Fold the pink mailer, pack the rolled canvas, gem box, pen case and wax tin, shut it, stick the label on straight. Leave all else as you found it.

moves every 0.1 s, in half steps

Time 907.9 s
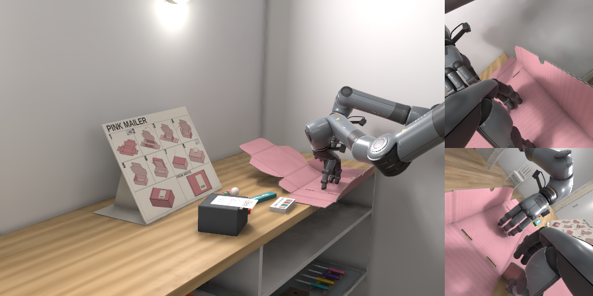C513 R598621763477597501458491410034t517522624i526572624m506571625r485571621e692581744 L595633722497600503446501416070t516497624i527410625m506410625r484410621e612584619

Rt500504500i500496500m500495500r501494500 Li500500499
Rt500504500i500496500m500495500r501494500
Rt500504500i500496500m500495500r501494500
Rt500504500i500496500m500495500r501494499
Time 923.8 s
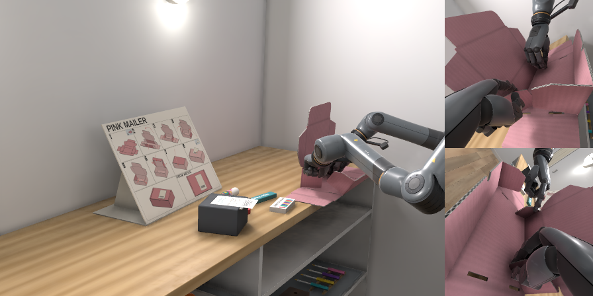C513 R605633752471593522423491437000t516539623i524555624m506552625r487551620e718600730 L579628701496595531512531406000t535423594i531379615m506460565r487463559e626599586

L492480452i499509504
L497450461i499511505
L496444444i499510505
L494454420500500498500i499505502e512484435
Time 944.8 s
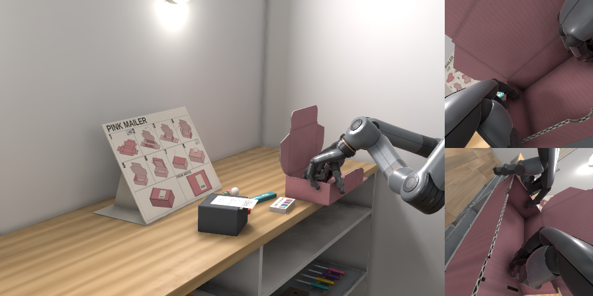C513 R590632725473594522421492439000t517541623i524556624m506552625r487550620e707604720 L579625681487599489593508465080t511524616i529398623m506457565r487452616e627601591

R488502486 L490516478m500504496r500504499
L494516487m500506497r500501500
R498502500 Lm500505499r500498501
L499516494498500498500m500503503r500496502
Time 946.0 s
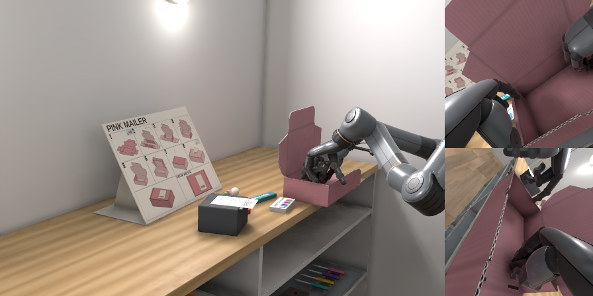C513 R588632723473594523421492439002t517538623i524558625m506555626r487552620e706604720 L578617676496600498589503454086t510529613i529398623m506455566r487451616e625598584

R502486500t500491500i501508500m500510499r499507500 L508470522499538494500
R498460500t500484500i501513500m500512499r499511500 L506482523499546492500
R498438500t500487501m500513500r499515501 L506488525499550492500
R504428503t500493500i500505500r499510501 L507488528499552492500
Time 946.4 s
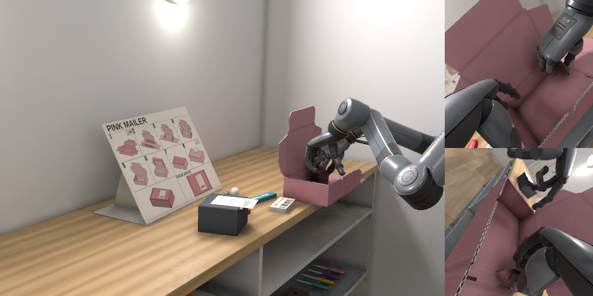C513 R589624723473594523421492439026t517525623i526569624m506566624r486563620e704603721 L580611682500600498567498426084t510529613i529398623m506459565r487451616e620594584

R519432507496504499500m500504500r499507501e497496506 L507488528501552492500
R540448513492512499500 L507488528501552492500
R568464518488520498500 L507488528499550494500
R597476528486526498500 L507486528499550494500
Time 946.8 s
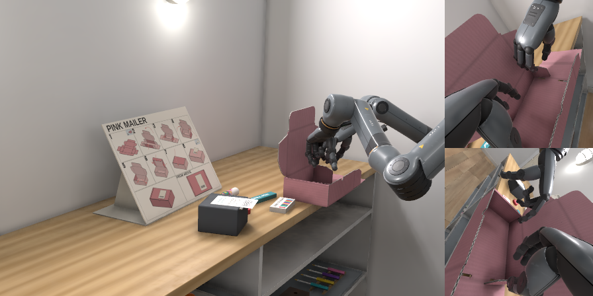C513 R597612726475595520417489446030t517524623i526570624m506570624r485570621e709604721 L582608688505600496533495406084t510529613i529398623m506459565r487451616e613589587

R614482533483530495500 L509488530501552492500
R620482536481532494500 L509488530501552492500
R620482536483532495500e584514462 L506490521501540494500
R620484534483532495500e581510456 L503494509
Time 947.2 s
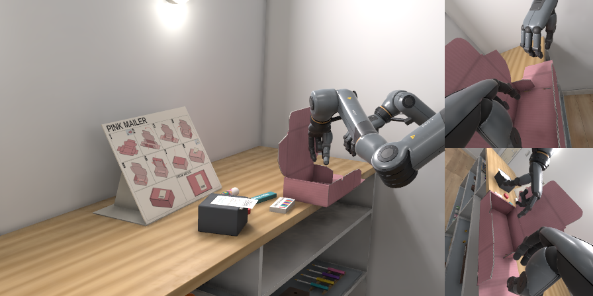C513 R623608733481598512406486468030t517523623i526570624m506570624r485570621e727607715 L584605694508600494498494400084t510529613i529398623m506459565r487451616e607584593

R593488525485526495500
R545494510 L502500498500500500500
R510500502
R498502502
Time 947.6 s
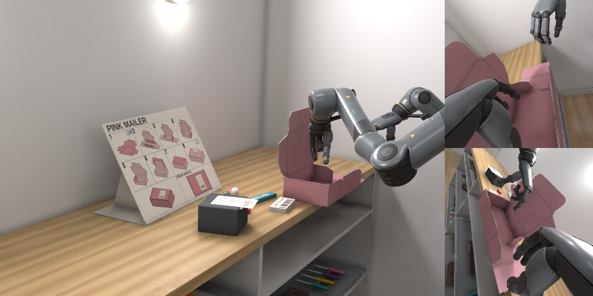C513 R635606736484598507403486480030t517523623i526570624m506570624r485570621e736608711 L584605694508599494496494400084t510529613i529398623m506459565r487451616e607584594

hold
hold
hold
R502498498 L502498498
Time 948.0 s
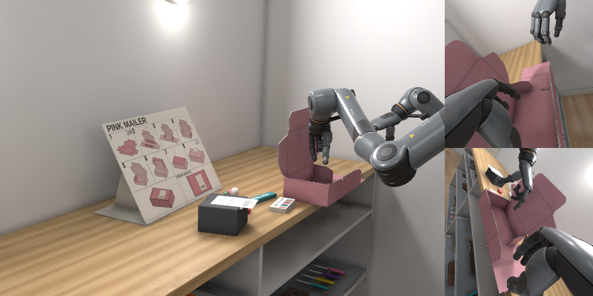C513 R635606736485599507403486480030t517523623i526570624m506570624r485570621e735608711 L584605694508599494496494400084t510529613i529398623m506459565r487451616e607584594

L503498496
hold
hold
hold
Lt501499501m500501502
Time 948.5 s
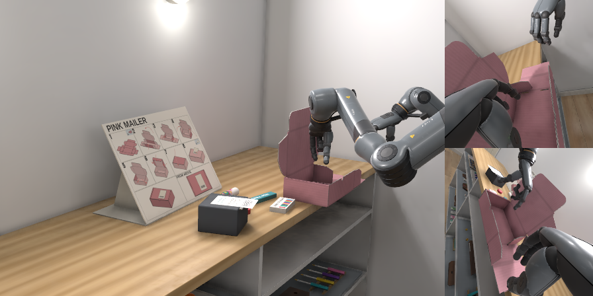C513 R635606736485599507403486480030t517523623i526570624m506570624r485570621e735608711 L584605694508599494496494400084t510529613i529398623m506459565r487451616e607584593

Lt502496503i500498501m500503514r500495503
Lt504490506i500497501m500484545r499483508
Lt505486507i500497500m500455556r497465508
Lt505488506i500498500m500435543r496456504
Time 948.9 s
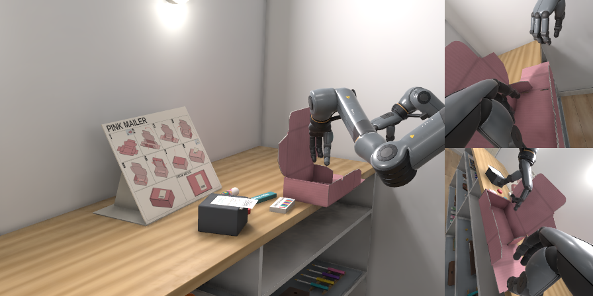C513 R635606736485599507403486480030t517523623i526570624m506570624r485570621e735608711 L584605694508599494496494400086t515518619i529395624m506436617r485427624e607584593

Lm500446518r496461499
hold
Lm500489499r499488497
Rt500494500i500503500m500498500r500498500
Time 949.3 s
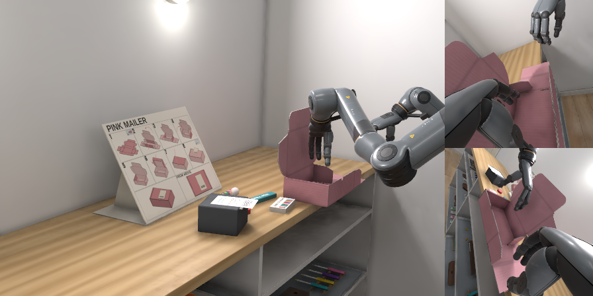C513 R635606736485599507403486480030t517523623i526570624m506570624r485570621e735608711 L584605694508599494496494400096t517513622i529394623m506394625r482395622e607584593

Rt500479500i501513501m500492500r501491499 Lr500497499
Rt502479502i501514501m500487495r501489498
Rt503477500i501514501m500487495r501489497
Rt503478498i501514500m500488494r501489497
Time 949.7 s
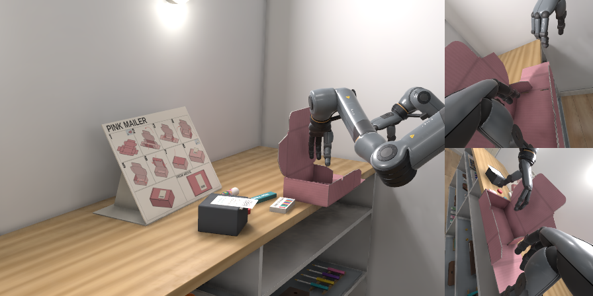C513 R635606736485599507403486480056t519499624i527586626m506557620r486558619e735608711 L584605694508599494496494400096t517513622i529394623m506393625r482393621e607584593

Rt502478495i501512499m500488493r501490497
Rt501481494m500489493r501492498
Rt500484493m500489492
Rt499487493i500502500m500490491r500498499
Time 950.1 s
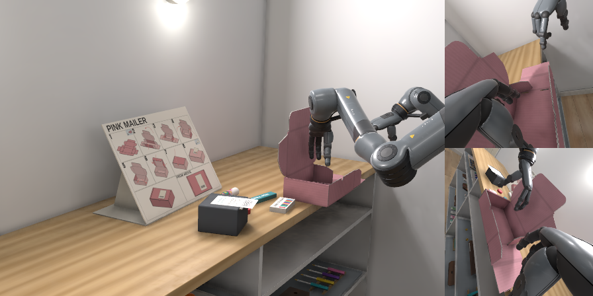C513 R635606736485599507403486480077t520476617i528596625m506543611r487549616e735608711 L584605694508599494496494400096t517513622i529394623m506393625r482393621e607584593

Ri500501500m500491491
Rm500491490
Rm500492490
Rm500493490
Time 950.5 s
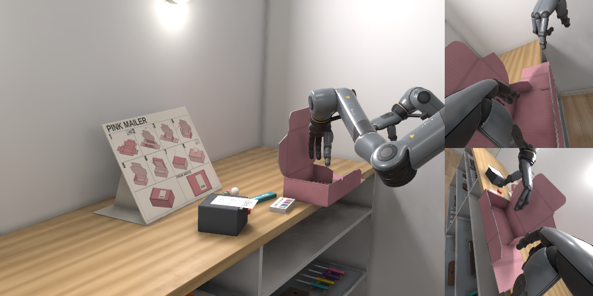C513 R635606736485599507403486480079t519469613i528596625m506532599r487549616e735608711 L584605694508599494496494400096t517513622i529394623m506393625r482393621e607584593

R500500498m500493490 Lt500499501i500501501m500501500r500501500
R502514476500502500500m500496491 L498512502t500495502i500505502m500505500r500505500
R506534444500504502500m500498493 L495528503502502498500t500494502
R507550440500504502500m500500495 L496544501504504499500t500494502i500505501m500505500r500505500
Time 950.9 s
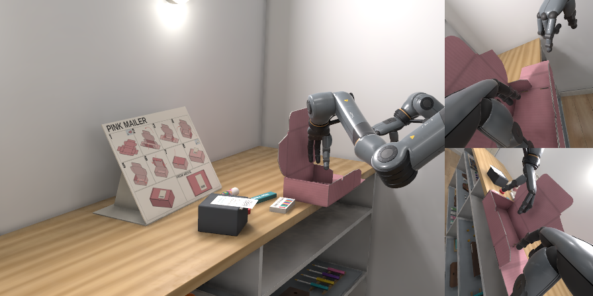C513 R636611729484598507403486482076t519469613i528596625m506527588r487549616e739608707 L584609694509599495495495400094t517509623i529398625m506398625r482398621e608584593

R503558458m500500495 L498554500t500495502m500499500
R502562480m500501496 L502564498t500501500i500499500m500501500r500501500
R498562498m500501496 L504568499t500499500i500501500m500502500r500501500
R500542502m500501496 L505566497t500490502i500507501m500506500
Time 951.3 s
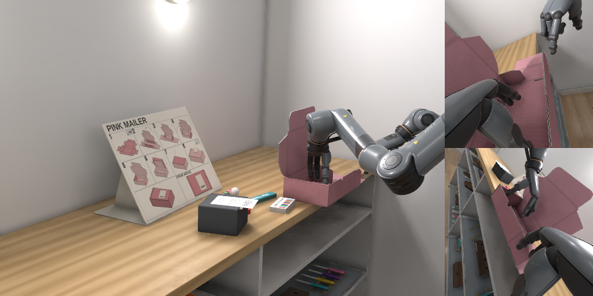C513 R636623725484598508403486482077t519469613i528596625m506528583r487549616e746608700 L584621694509600496494496400091t517507624i529399625m506399625r483399621e612588592

R500516500m500501496 L507558495t500499500i500501500m500499500
Rm500501496 L509546494t500502499m500499500
Rm500502496 L509530494
Rm500502497 L507524495
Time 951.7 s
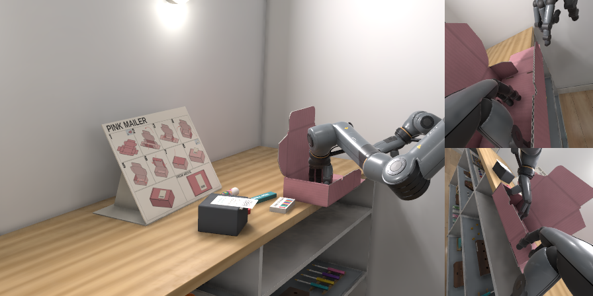C513 R636625725484598507403486482078t519469613i528596625m506530577r487549616e746608699 L586632693509600496494497400089t517506623i528400625m506400624r483400621e615591590

Rm500502497 L504522499t500501500
Rm500502497 L503522496
R500502502m500502496
Rm500502497
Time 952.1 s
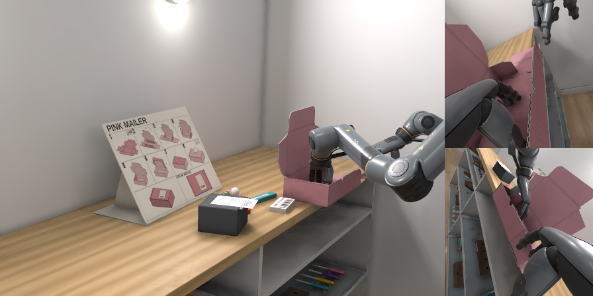C513 R637625725484598508403486482079t519469613i528596625m506532574r487549616e746608699 L586632693508600499495499400090t517506624i528400625m506400623r483400621e616592590

Rm500502497
Rm500502497 Lm500500502
Rm500502497
Rm500503497
R495502503m500503497 Lm500500502
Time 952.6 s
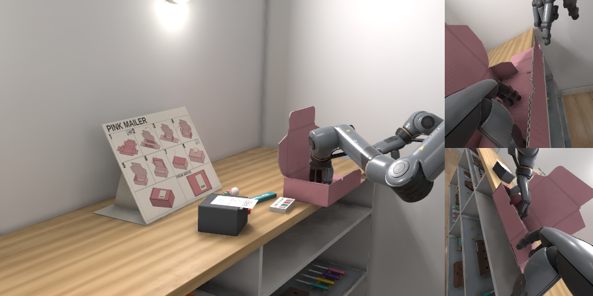C513 R637625725484598508403486482081t519469613i528596625m506536568r487549616e746608699 L586632693507600499495500400090t517506624i528400625m506400624r483400621e616592589

R493502505m500503497
Rm500503497 Lm500500502
R498500502
hold
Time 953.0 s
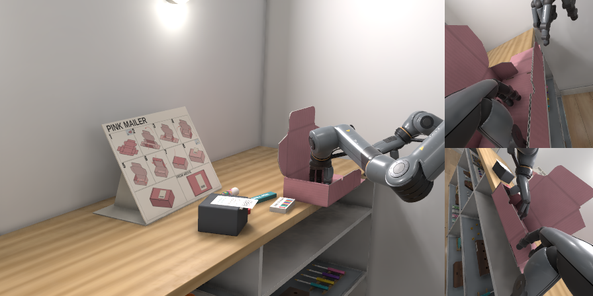C513 R636625725484598508403486482082t519469613i528596625m506540565r487549616e746608700 L586632693507600499495500400090t517506624i528400625m506400624r483400621e616592589

Rm500501499 Lm500499502
L502522498
L502524498
hold
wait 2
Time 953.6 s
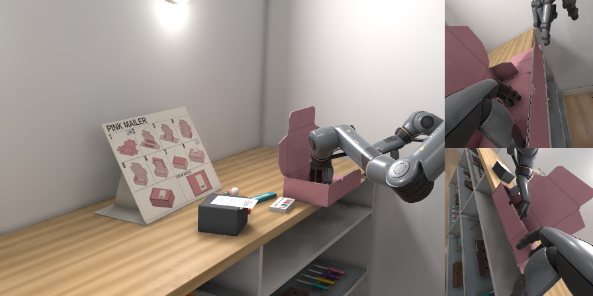C513 R636625725484598508403486482083t519469613i528596625m506541564r487549616e746608699 L586632693507600500495501400089t517506624i528400625m506401625r483400621e616592589

R486502520496500497500 Lm500498502
R473502536492498497500e463508526
R461502538490496498500
R454502530490498498500 Lm500497501
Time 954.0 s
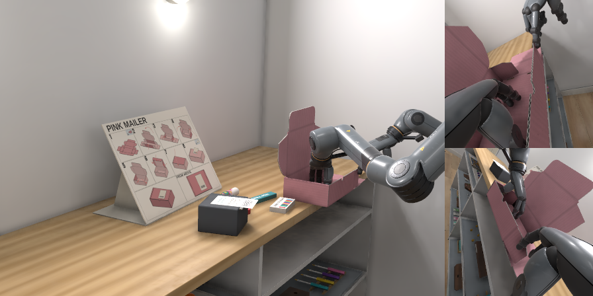C513 R630625731485599502403486481083t519469613i528596625m506541564r487549616e739609704 L586632693507600500495501400089t517506624i528400625m506401625r483400621e616592589

R449502521492498499500
R446502509492498499500 L501524496
R446502494494498499500i500502500
R448502483i500503499 Lm500497501
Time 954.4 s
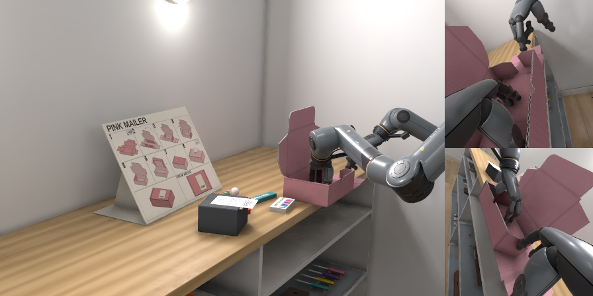C513 R620625731487599497403486480082t519469613i528595625m506541564r487549616e728609710 L586632693507600500495501400089t517506624i528400625m506400625r483400621e616592589

R454502471500498500500i500505499
R464502463i501506499
R475502457500498502500
R486502453
